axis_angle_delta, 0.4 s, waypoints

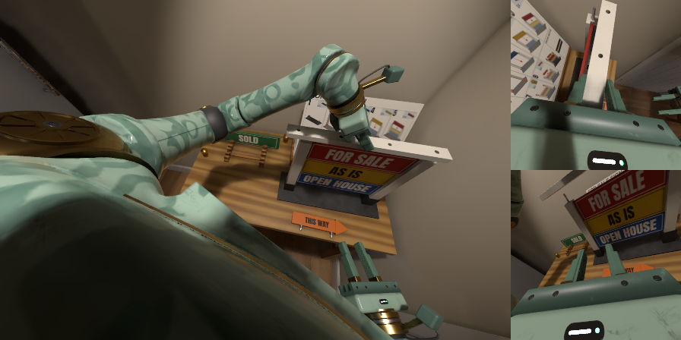R 292 -107 264, 74 65 -18, 61 -76 -23, 36. L 508 0 391, 30 -62 -72, -90 -44 0, 34. Base. Head 38 58. Camera 102 42 717, 42 33 -85, 62 -79 0

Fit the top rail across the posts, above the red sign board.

right position: 0.0 0.0 0.0; rotation: 0.01 -0.12 0.99 0.1
left position: 4.3 -1.9 -0.3; rotation: -0.64 -0.74 -0.18 0.5; gripper: 2.4
base: 0.0 0.0 0.0
